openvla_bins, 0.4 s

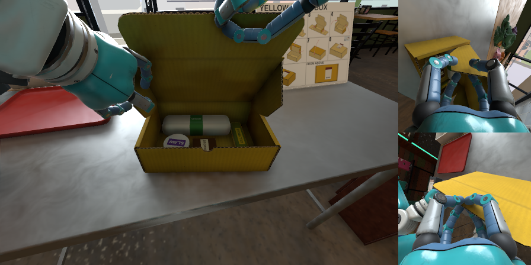R 31 -137 185, -71 19 68, 50 81 31, 6, tips 0 -10 119, 8 0 118, 0 9 119, -9 0 118. L -108 -67 263, 7 2 100, -76 -64 6, 26, tips 0 20 123, 25 0 123, 0 -20 123, -20 0 123. Base. Head 0 42. Camera 289, 0 -74 -67

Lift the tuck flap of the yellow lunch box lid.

128 128 128 128 128 128 0 128 128 128 128 128 128 128 128 128 128 128 128 116 114 112 113 143 226 68 128 129 128 126 128 128 128 126 128 126 128 128 128 128 128 128 128
